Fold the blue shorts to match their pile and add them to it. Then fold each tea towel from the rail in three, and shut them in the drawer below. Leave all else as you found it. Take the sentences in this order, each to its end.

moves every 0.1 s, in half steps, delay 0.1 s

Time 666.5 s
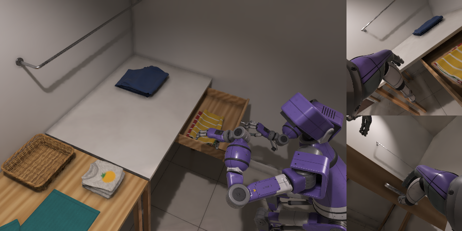C543 R636817556423552537453414522035t515523624i521572625m504573625r488574622e738778573 L562777496473595515583530453096t515512623i521394624m504394626r487394622e583763406

R487512506499502496500t500499500r500499500
R487512506i500499500m501499500
R487510506498500498500
hold
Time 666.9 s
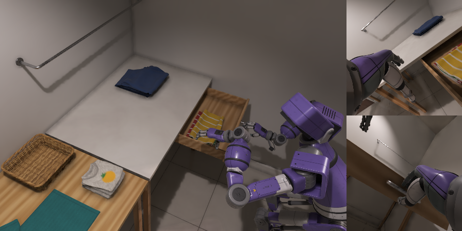C543 R633819558424554537451416523036t515521624i521572625m504573625r488573622e737780573 L562777496473595515583531453096t515512623i521394624m504394626r487394622e583763406

hold
R500500500
hold
Rt500502500i500498500m500498500r500497500
Rt500503500i500499500m500499500
Rt501514497i500493499m500496499
Rt500499500i500501500m499500500
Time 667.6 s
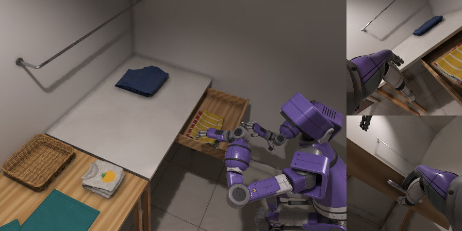C543 R632820558424554536451416523032t515524624i521571625m504571625r488570622e736780573 L562777496473595515583530453096t515512623i521394624m504394626r487394622e583763406

Rt501508498i500495499m500497499
Rt499495502i500501501m500500501
Rt500504500i500497500m500499500r500497500
Rt499497502i500501501m500499501
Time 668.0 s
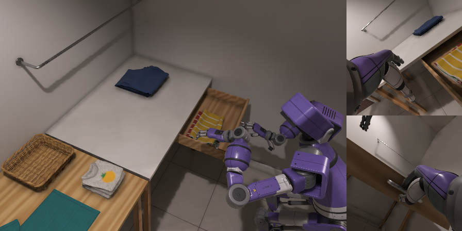C543 R632820558424554536451416523026t515528624i521568625m504569625r488569622e736780573 L562777496473595515583530453096t515512623i521394624m504394626r487394622e583763406

Rt500505499i500497499m500498499
Rt501515496i500491498m500495499
Rt500502500i500497500m500496500r500497500
Rt500501500m500500501
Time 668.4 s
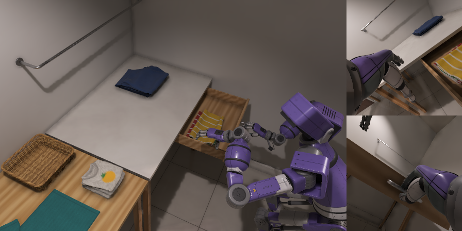C543 R632820558424554536451416523012t516537622i521562624m504565624r488567622e736780573 L562777496473595515583531453096t515512623i521394624m504394626r487394622e583763406

Rt501507498i500498499m500499499r500496500
Rt502517494i500491497m500495498r500499500
Rt499494502i500500501m500499501r500497500
Ri500505502m500498502
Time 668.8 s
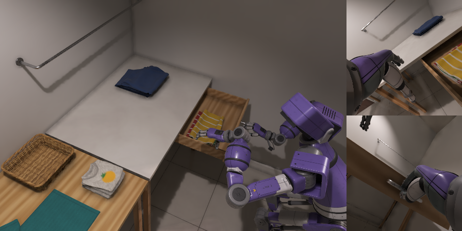C543 R632820558424554536451416523009t516538622i521561624m504562624r488563622e736780573 L562777496473595515583530453096t515512623i521394624m504394626r487394622e583763406

Rt500499501i500501501m500501501r500497500
Rt502517495i500491497m500496498r500499500
Rt503528488i499484494m500493496
Rt502521492i499489496m500494498r500496498
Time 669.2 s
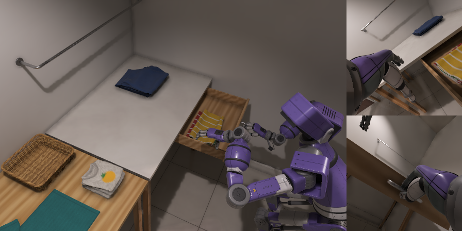C543 R632820558424554536451416523006t516539623i521559624m504561624r488562622e736780573 L562777496473595515583530453096t515512623i521394624m504394626r487394622e583763406

Rt501515494i499491497m500496499r500495498
R500498500t501512496i500493498m500497500
Rt503521490i500488496m501495498
R502498500498500500500t503524489i500487495m501494498r501495498
Rt504528486i499485494m501493497
R502498500t503528485
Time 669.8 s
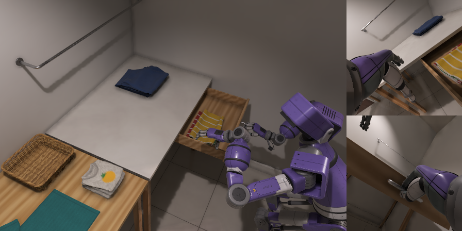C543 R632820558424555536450416523004t516540623i520558624m505559624r488560621e736780573 L562777496473595515583530453096t515512623i521394624m504394626r487394622e583763406

R502498500500500500500t504530485i499483493m500492497
hold
Rm500492496
R502496498t503528485r500495498
hold
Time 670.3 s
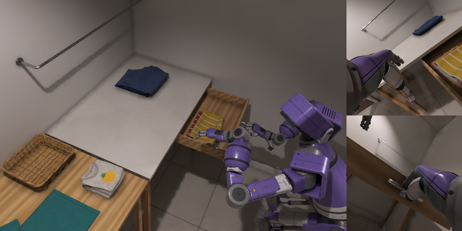C543 R632821558425555536450417523001t516542622i520557624m504558624r488560621e736780573 L561777496473595515583530453096t515512623i521394624m504394626r487394622e583763406

hold
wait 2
R502492500
R498492502
R493492503
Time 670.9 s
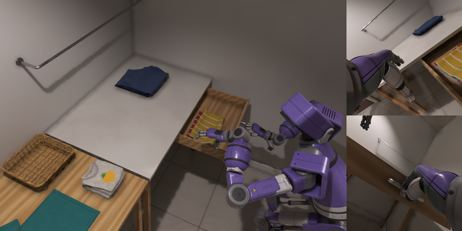C543 R632821558425555535450417523000t516543622i520555623m505556623r488559621e736780573 L562777496473595515583530453096t515512623i521394624m504394626r487394622e583763406

R487492506t504527485i500486494m500495498
R480490509t504527486
R474490512
R467490515t504528486m500498500r500500501
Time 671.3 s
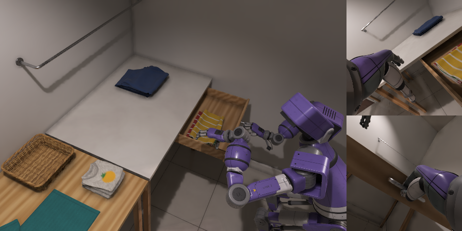C543 R629821560425555536450417524000t515543622i519552623m505551621r488556619e734782573 L562777496473595515583530453096t515512623i521394624m504394626r487394622e583763406

R465490517t504528485i501488494
R507500495500500500500t505529485i501487494r500499500
Rm500498499r500498500
Rm500497499
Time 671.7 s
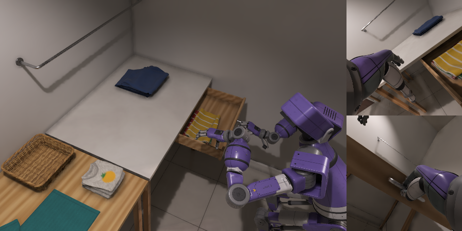C543 R626822561424555536450416523000t515546621i523552623m504552622r488556620e734783572 L561777496473595515583530453096t515512623i521394624m504394626r487394622e583763406

Rm500496499
Rr500497499
R502494498t504527485i496486494
R498494500
R494494501
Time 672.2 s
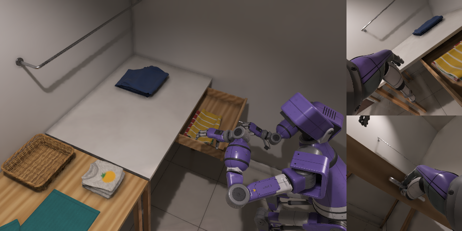C543 R627822561425555536450417524000t515546622i524552623m504551622r488554620e734783572 L562777496473595515583530453096t515512623i521394624m504394626r487394622e583763406

R489494504t504528484i496486493m500496498
R482494509r500499500
R476494512r500499500
R472494514t505528485
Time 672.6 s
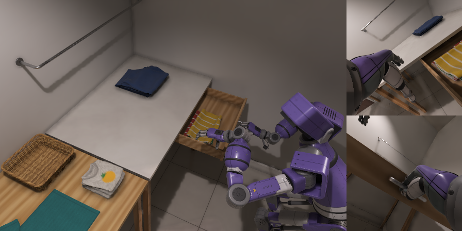C543 R625822562424555535450417524000t514546622i523551623m504550622r488552620e733784572 L562777496473595515583530453096t515512623i521394624m504394626r487394622e583763406

R469494515r500499500
R474494512i497486493r500499500
Rm501496498
Rr500499500
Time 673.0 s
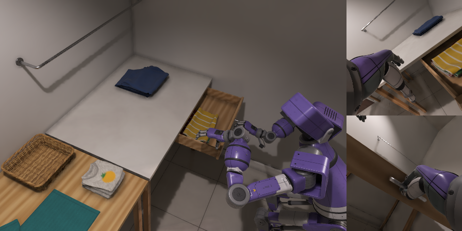C543 R619822564424555535450416524000t514546622i523551623m504550622r488551620e730786572 L562777496473595515583530453096t515512623i521394624m504394626r487394622e583763406

hold
R500500500r500499500
Rt505527484i497487493r500499500
Rm500497498
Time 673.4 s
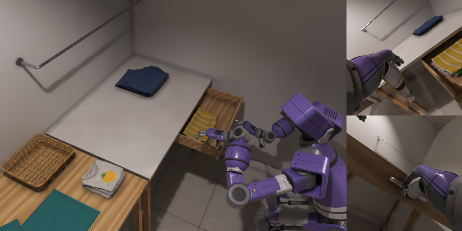C543 R619822564424555536451416523000t514547622i522552624m504551623r488550620e730786572 L562777496473595515583531453096t515512623i521394624m504394626r487394622e583763406

Rt504525484i498487493r500499500
Ri500486493r500499500
Rt503518489i500490496m500498500
R496496501t502514493i497495498m500499500
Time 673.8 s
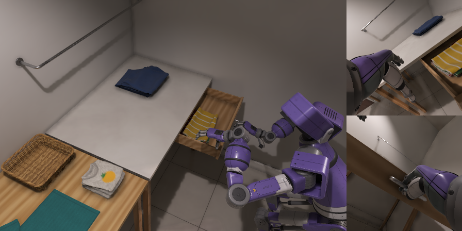C543 R619823564424555536450416524000t515550620i526549622m504552623r488549620e730787572 L562777496473595515583530453096t515512623i521394624m504394626r487394622e583763406

R491494503t504522487i495492496m500495498r500499500
R485494506i496490495
R480494511t505523487i496489495r500499500
R474494512r501499500
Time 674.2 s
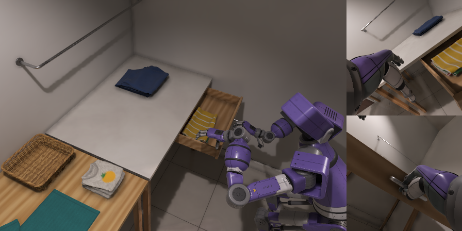C543 R617823565424555535450416523000t514550619i523548622m503551623r488548620e728788572 L562777496473595515583530453096t515512623i521394624m504394626r487394622e583763406

R472494514r501499500
R469494515i498489494r500499500
R469494517t507523488i498488494m502495498
R467494517i497489494m502495497
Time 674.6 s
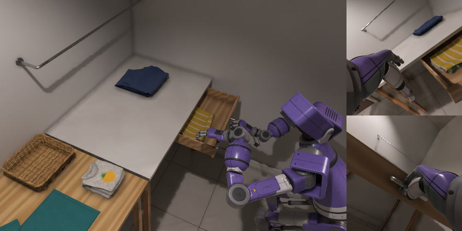C543 R612823567424555536450416523000t514550619i524548622m503551623r488547620e725789572 L562777496473595515583530453096t515512623i521394624m504394626r487394622e583763406

R467494515t505523487i495491495r500502500
R467494515r500502501
R467492517i498488494r500501500
R469492519r500498499e475500504
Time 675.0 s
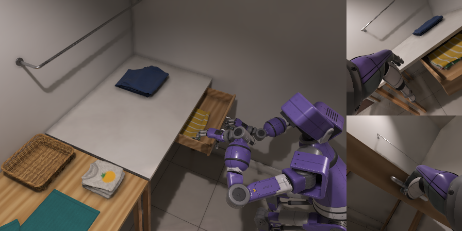C543 R605823570424555535450416523000t511550620i519549622m504553623r488549620e721792571 L562777496473595515583530453096t515512623i521394624m504394626r487394622e583763406

R469492519e475500504
R467494515i496492496e475502502
R467494515t503523487
R465494515i495492496
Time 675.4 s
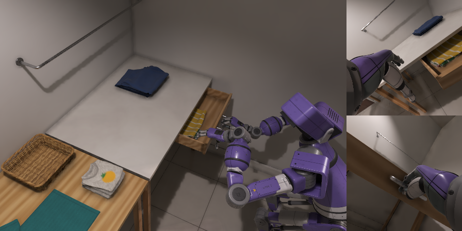C543 R598823574424555536451416524000t514551619i523548622m504552623r488547619e715793571 L562777496473595515583531453096t515512623i521394624m504394626r487394622e583763406

R467492517t504522488i496490495
R467492517
R469492517i499488494
R469492519r500501501
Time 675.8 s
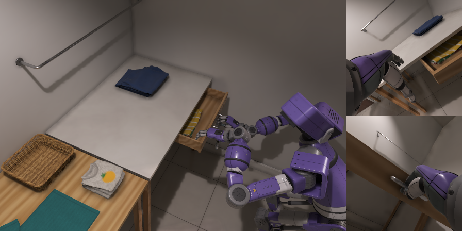C543 R592823576424555535450416523000t512551620i519548622m504553623r488547619e711795570 L562777496473595515583530453096t515512623i521394624m504394626r487394622e583763406

R469492519
R469492519t508523487
R468492521
R468492521e471496504
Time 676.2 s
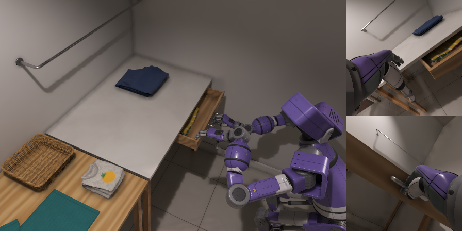C543 R585823579424555535450416523000t511551620i519548622m504553624r488548620e706796569 L562777496473595515583530453096t515512623i521394624m504394626r487394622e583763406

R468492521t507523487e471494504
R471492520e472496500
R471492520e474498498
R468492521e472498498
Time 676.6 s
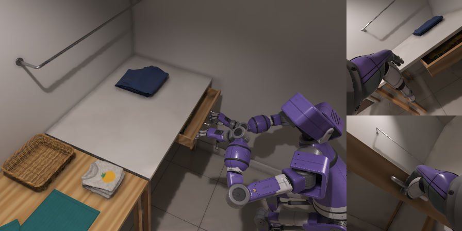C543 R579823582424555535450416523000t511551620i519548622m504553624r488548620e700796569 L562776496473595515583531453096t515512623i521394624m504394626r487394622e583763406

R468492521e470496497
R468492521e470496497
R470492522e470496497
R470492522t506523487e470496497
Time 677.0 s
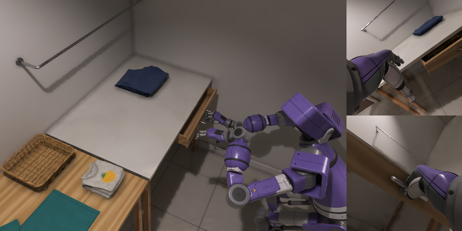C543 R572823585424555535450416523000t511551620i519548622m504553624r488548620e694796568 L562777496473595515583530453096t515512623i521394624m504394626r487394622e583763406

R470492522
R470492522
R473492520
R477492517
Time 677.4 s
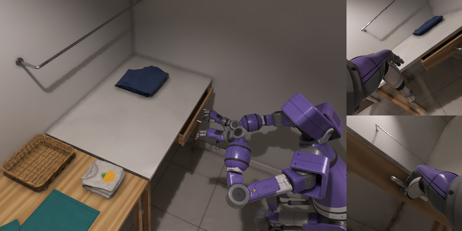C543 R566823589424555535450416523000t511551620i519548622m504554624r488548620e686796566 L562777496473595515583530453096t515512623i521394624m504394626r487394622e583763406

R481492515
R486492514
R490492511
Rt505523487
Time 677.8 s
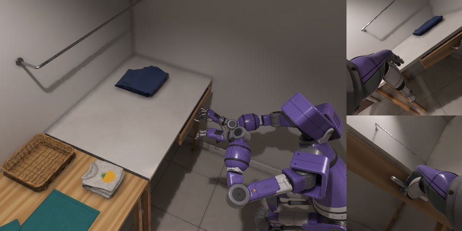C543 R562823590424555535450416523000t511551620i519548622m504554624r488548620e683796565 L562777496473595515583530453096t515512623i521394624m504394626r487394622e583763406

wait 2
R499492508
R496492510
R495492509
R495492509
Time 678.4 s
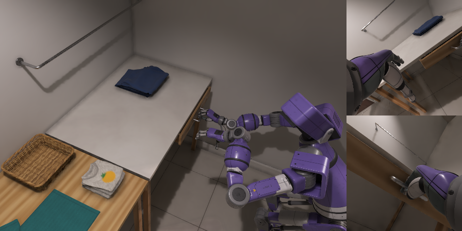C543 R562823590424555535450416523000t511551620i519548622m504554624r488548620e682796564 L562777496473595515583530453096t515512623i521394624m504394626r487394622e583763406

R495492509
R493492509t504522487
R492492511
R495492509
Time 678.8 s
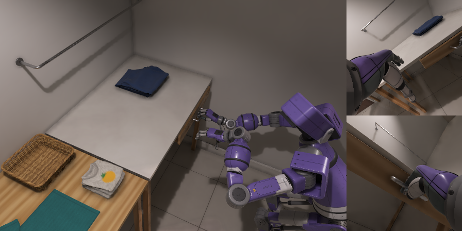C543 R561823591424555535450416523000t511551620i519548622m504554624r488548620e681796564 L562777496473595515583530453096t515512623i521394624m504394626r487394622e583763406

R495492509
R493492509
R492492511
R493494509
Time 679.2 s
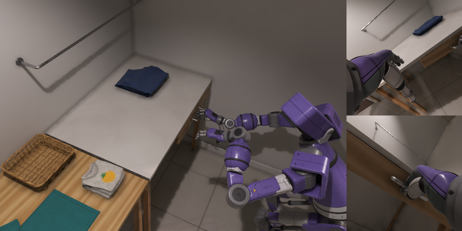C543 R559823592424555535450416523000t511551620i519548622m504554624r488548620e679796563 L562777496473595515583530453096t515512623i521394624m504394626r487394622e583763406

R495494509
R495492509t503523487
R493492509
R493494509
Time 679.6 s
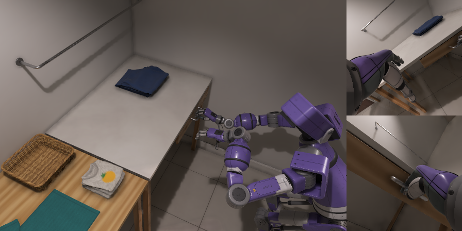C543 R558823592424555535450416523000t511551620i519548622m504554624r488548620e678795563 L562777496473595515583530453096t515512623i521394624m504394626r487394622e583763406

R495492509
R495492509
R493492509
R493492509
